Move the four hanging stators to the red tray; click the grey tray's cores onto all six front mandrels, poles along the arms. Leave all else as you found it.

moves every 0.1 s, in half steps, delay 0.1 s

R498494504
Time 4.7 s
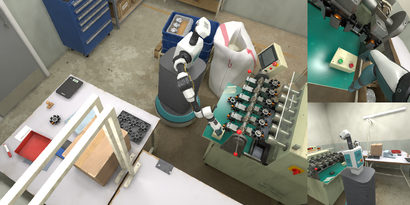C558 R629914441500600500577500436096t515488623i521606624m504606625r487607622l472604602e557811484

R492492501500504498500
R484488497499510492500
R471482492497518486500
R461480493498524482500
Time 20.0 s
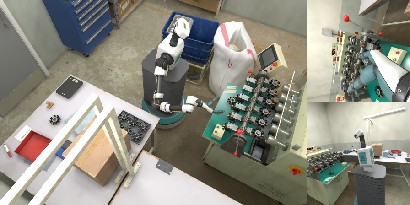C558 R628846464590470531543551425096t515488623i521606624m504606625r487607622l472604602e511890490

R476386506581488437500
R470388497585484437500
R461394489589478436500
R454402480591474436500
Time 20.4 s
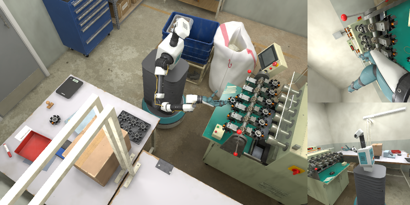C558 R621822462564424507573559466096t515488623i521606624m504606625r487607622l472604602e514890490

R449412472593472438500
R449422466593468438500
R446434460595464436500
R450448454593460436500
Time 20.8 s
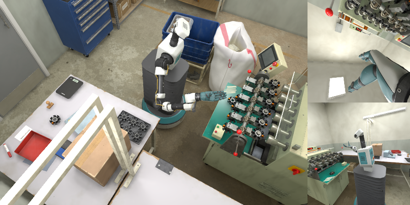C558 R610807453531413461595528515096t515488623i521606624m504606625r487607622l472604602e516890490

R452460452591458436500
R458472451589458436500e520508504
R462482451587458437500e516502501
R466490453587456437500e518502500
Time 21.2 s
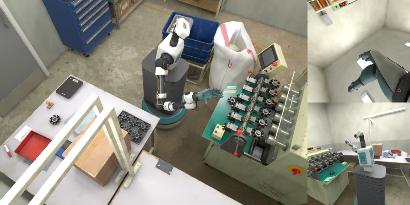C558 R600803440517442421585468541096t515488623i521606624m504606625r487607622l472604602e519891490

R474500454583456437500e520504502
R481508459581458437500
R485514461577460439500
R491518465573462442500
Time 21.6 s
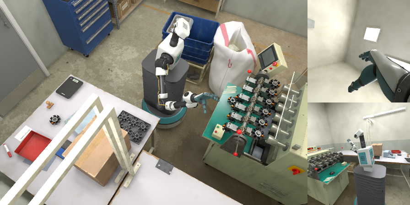C558 R596807430528484405548417528096t515488623i521606624m504606625r487607622l472604602e523892491

R495520468569464442500
R500524474568468444500
R502524478564470448500
R504526482560474453500
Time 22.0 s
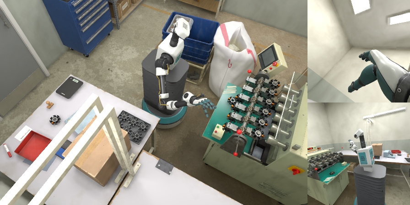C558 R596813424550514414510401490096t515488623i521606624m504606625r487607622l472604602e526892491

R505524486555478457500
R507524489551480460500
R509522491547482462500
R510520495541486466500
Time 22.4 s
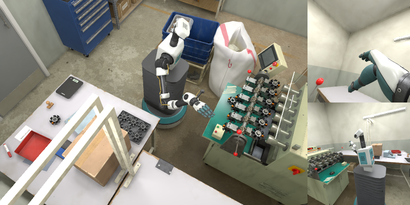C558 R599819421567525430487412455096t515488623i521606624m504606625r487607622l472604602e528892491

R508518497538488471500
R508516499532490477500
R506512499527492482500
R506510501521494484500
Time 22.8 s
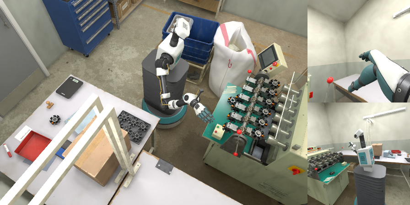C558 R601824420576528442477428434096t515488623i521606624m504606625r487607622l472604602e529892491

R504506502515494489500
R502502502509496493500
R500498502506498496500
hold
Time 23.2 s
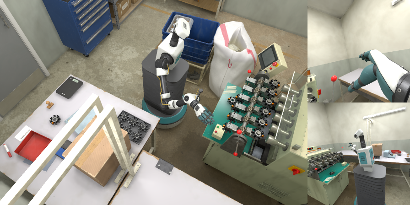C558 R601825420580528447474435428096t515488623i521606624m504606625r487607622l472604602e529892491

R500496504500500500500
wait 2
R503512508504498504500t500501500i500499500m500499500r500499500l500499500
R509530513509498507500
R516556521515494511500
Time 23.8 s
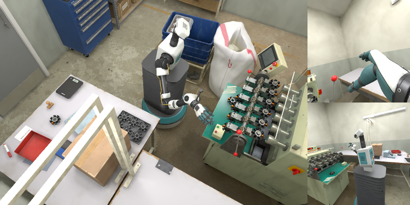C558 R602827421580530448476437427096t515489623i521605624m504606625r487606622l472603603e529893492

R520574526519492514500l500501500
R523586530523490516500
R525588530526492518500
R527590530526490518500
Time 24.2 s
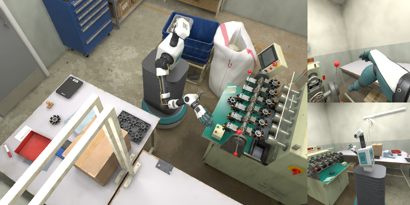C558 R606843426579544457485445417096t515489623i521605624m504606625r487606622l472604602e529898497

R527590530524490520500
R525590530524490520500
R524588528524490518500
R524590528526490518500
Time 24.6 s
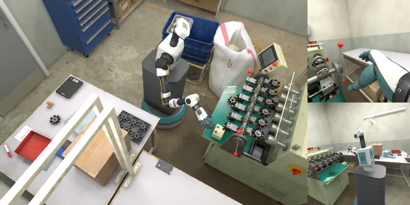C558 R611863432574560471497459409096t515489623i521605624m504606625r487606622l472604602e532903503

R526592528526490518500
R526590528526492518500
R527592530524492518500
R524586528524490518500
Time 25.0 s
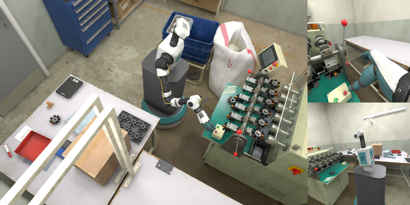C558 R616882437567573487507476403096t515489623i521605624m504606625r487606622l472604602e536907509

R522584526523490516500
R518562521517494513500
R513542515511496509500
R507518509
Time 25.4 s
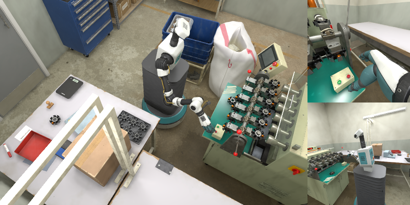C558 R620898442560580501514491401096t515489623i521605624m504606625r487606622l472604602e539908512

R502504506502498502500
R498498502
hold
hold
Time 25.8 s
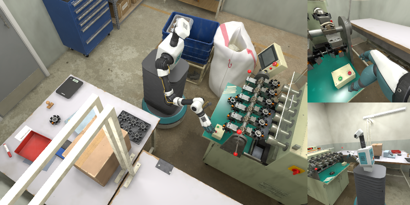C558 R621900443559581503516493401096t515489623i521605624m504606625r487606622l472604602e540908512

hold
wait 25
R514496495500502500500
R531496487
R552496480500504500500
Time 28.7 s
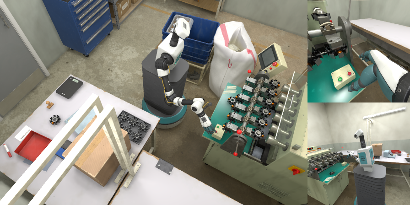C558 R623900442559581503515493401096t515489623i521605624m504606625r487606622l472604602e543907512

R566496478500506500500
R572494478500506500500
R573494480500506498500
R569492480
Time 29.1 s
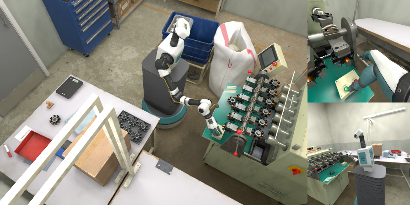C558 R637900437559581502511494401096t515489623i521605624m504606625r487606622l472604602e557901513

R561490485
R545482490498498500500
R530478497498492500500
R520472502498488500500
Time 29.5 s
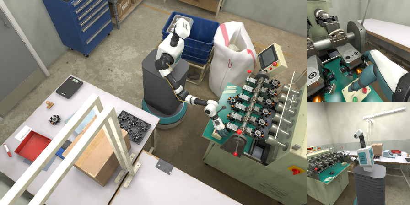C558 R647898434559581502513493401096t515489623i521605624m504606625r487606622l472604602e566894512

R516470503500486500500
R516470503500486500500
R514474503500486500500
R508482505
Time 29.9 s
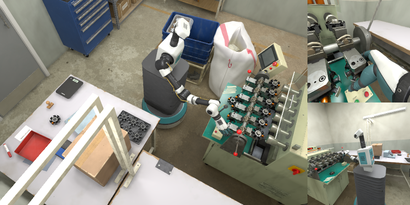C558 R651893434558581508522493403096t515489623i521605624m504606625r487606622l472604602e568890510

R502490504500496500500
hold
hold
hold
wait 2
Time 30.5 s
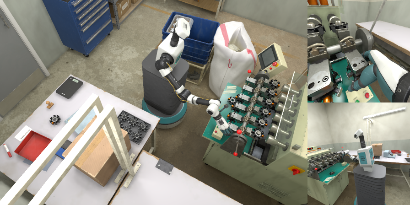C558 R651892435558581509524493403096t515489623i521605624m504606625r487606622l472604602e568890509

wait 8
Rt500501501i500499501m500499500r500499500l500499500
Rt500516501i500484501m500488500r500488500l500491505
Rl500492504
Rm500488500r500489500
Rt500511501i500496501m500499500r500497500l501497501
Rt501534499i500484502m500493500
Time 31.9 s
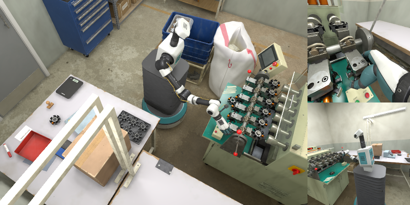C558 R651892435558581509524493403082t515498624i521595625m504596625r488593622l472594608e568890509

Rt503556491i499471501m500487500
Rt504560487i499467499m500484499
Rt504560485i500464498m501481499r500497500l499500500
R500500500
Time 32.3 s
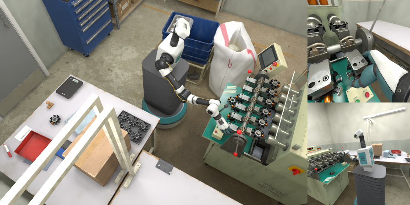C558 R651892435558581509524494403080t515502625i520596625m504597625r488592622l473591609e568890509

R500508500m501480498
R500516500i499463497r500492500
R500524500
R500536500
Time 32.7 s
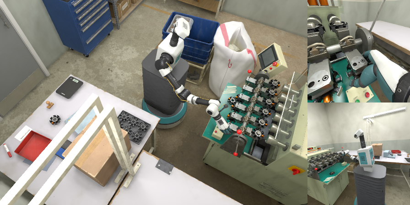C558 R651894435559581509524493403080t517502625i521596625m504596625r488589622l473589609e568890510

R502544500t501559484r500496500
R498532502r500501500
R498536502
R486522503i500465498m501481499r500497500
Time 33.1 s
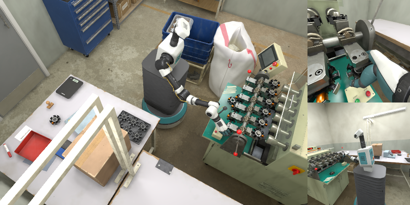C558 R651903435558581509524494403080t514502625i521596625m504597625r488590622l473589609e566893511

R467504509t504559485r500493500
R445492517
R431494520
R423492518
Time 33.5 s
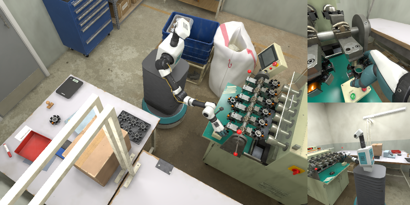C558 R642904437558581508524493403080t514502625i521596625m504597625r488590622l473589609e558900512

R419490519
R415484517500504500500
R417478515500512500500
R432470506500522500500
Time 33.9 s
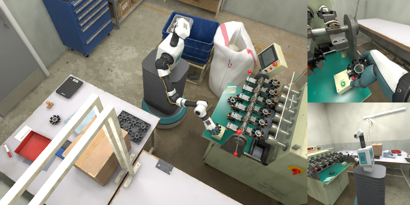C558 R625902439559581506520493402080t514502625i521596625m504597625r488590622l473590609e542906511

R455466494500532500500
R473464486500538500500t506559485i499464498
R483462483500540500500
R482462481500540500500
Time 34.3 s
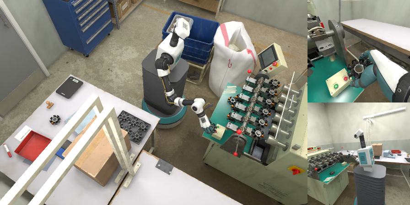C558 R618896436559581492496493400080t515502625i521596625m504597625r488589622l473590609e544907512

R484462481500540500500
R482464481500540502500
R485462483500540500500
R485462483500540500500i499464497m501479498r499498500
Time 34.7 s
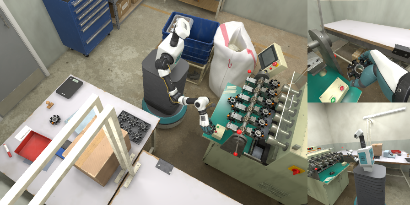C558 R615890432554581477469493405079t516502625i521595625m503597625r488589622l473590609e553903513

R485462483500540500500
R485460483500540500500
R485462483500540500500
R485462483498540502500
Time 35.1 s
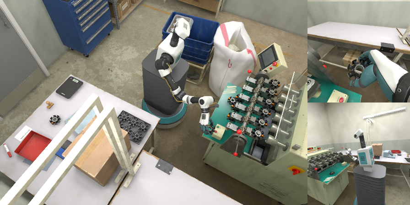C558 R611883427546581463444494417079t516502625i521595625m503597625r487589622l473590609e561897512

R485462483500538502500
R485462483500538500500
R484462481500540500500
R484464481498540500500
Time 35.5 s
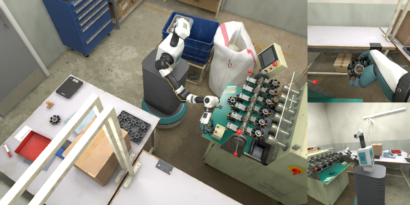C558 R608877422534581452424493436079t516502625i521595625m503597625r487589622l473590609e569889509

R486462481500540500500
R486462481500540500500
R486460481500540500500
R485466485498536500500
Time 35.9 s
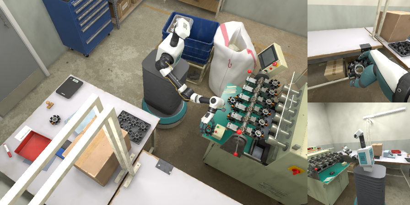C558 R605870418519581444409493459079t516502625i521595625m503597625r487589622l473590609e575877505

R487468487500530500500t503558485m502479499r500497500
R491478493500518500500
R496486498500508500500
hold
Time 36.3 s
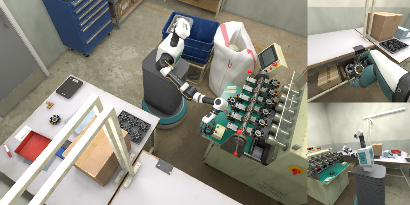C558 R603867415511581442404493473079t515502625i521595625m504597625r487589622l473590609e577869503

hold
hold
B496499498
B486496493
B473493486
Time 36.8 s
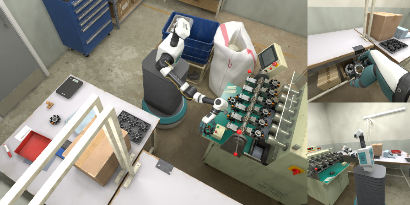C558 R602867415510581442404493473079t515502625i521595625m504597625r487589622l473590609e574869503

B459490480
B448487475
B441485471
B439484469
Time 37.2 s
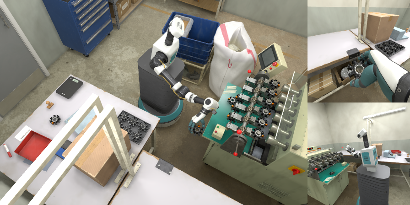C558 R573866418507581441402493479079t515502625i521595625m504597625r487589622l473590609e548870508

B438484469
B442486471
B448487474
B459490480
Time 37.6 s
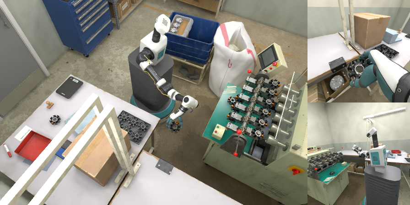C558 R533867424502581441401493487079t515502625i521595625m504597625r487589622l473590609e518869516

B472493486
B486496493
hold
hold
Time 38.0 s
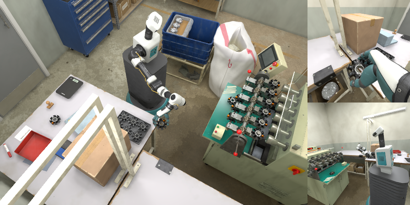C558 R516866429500581441401493491079t515502625i521595625m504597625r487589622l473590609e508869519

hold
hold
hold
hold
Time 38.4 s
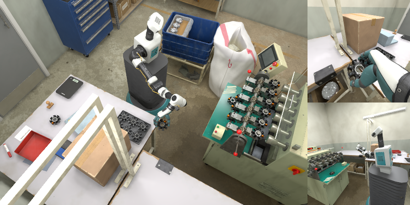C558 R518867428500581441401493491079t515502625i521595625m504597625r487589622l473590609e508869519

hold
hold
hold
hold
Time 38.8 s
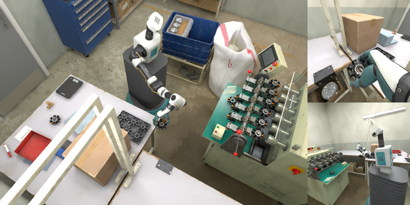C558 R517867428500581441401493491079t515502625i521595625m504597625r487589622l473590609e508869519

R494480501500496500500
R487464493500490500500
R479442486500482500500
R475432484498478500500
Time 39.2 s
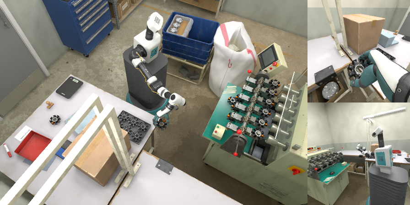C558 R516863426502581441401493486079t515502625i521595625m504597625r487589622l473590609e507868517

R477438486498482500500
R483454489500486500500
R492474497
R496486502
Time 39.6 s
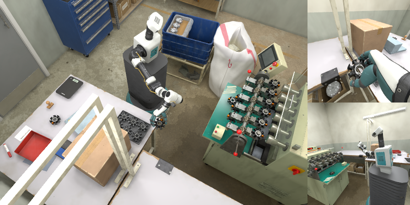C558 R512853423510581442404493475079t515502625i521595625m504597625r487589622l473590609e504865514

hold
R500494504498500500500
hold
hold
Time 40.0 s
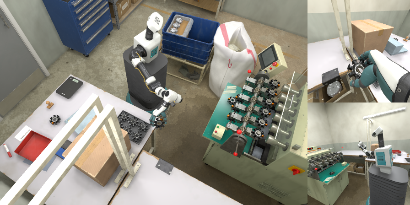C558 R512852423510581442404493474079t515502625i521595625m504597625r487589622l473590609e504865514

B499500500
B495498500
B489496500
B482494500
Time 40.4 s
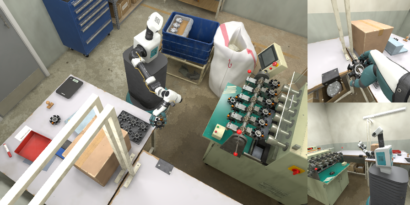C558 R511853424510581442404493474079t515502625i521595625m504597625r487589622l473590609e502865515

B476492500
B470489500
B465487500
B459486499
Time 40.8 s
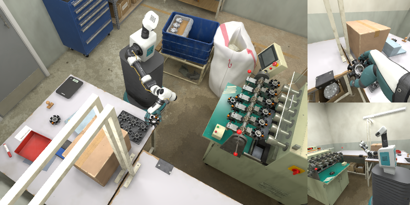C558 R499852429510581441404493474079t515502625i521595625m504597625r487589622l473590609e491865520

B455484499
B450482500
B446481500
B441480500
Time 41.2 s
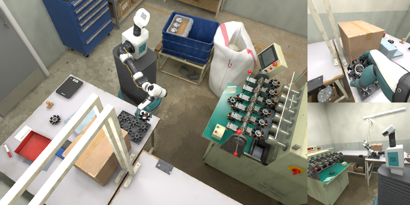C558 R480853438510581442404493474079t515502625i521595625m504597625r487589622l473590609e471865530

Rt505558485i499463497m502479499r500496500 B439479499
B436477499
B433476499
B432476500
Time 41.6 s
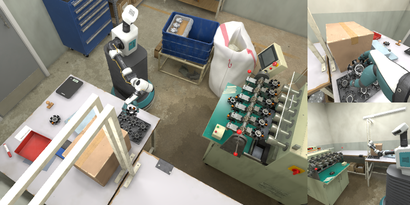C558 R454852450510580441404493475079t515502625i521595625m504597625r488589622l473590609e446865542

B430475500
B430475499
B430475499
B430476499
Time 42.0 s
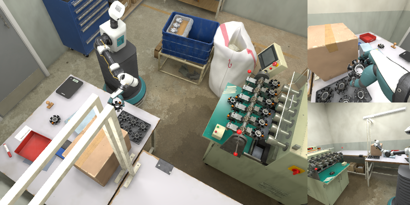C558 R425852463510580441403493475079t515502625i521595625m504597625r488589622l473590609e418865555

B430475500
B433476500
B433476500
B435478499
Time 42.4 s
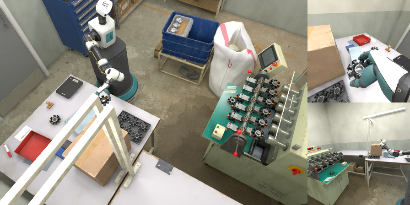C558 R399853476509581441403493475079t515502625i521595625m504597625r488589622l473590609e391865568

B439479499
B443480500
B447481500
B451482500
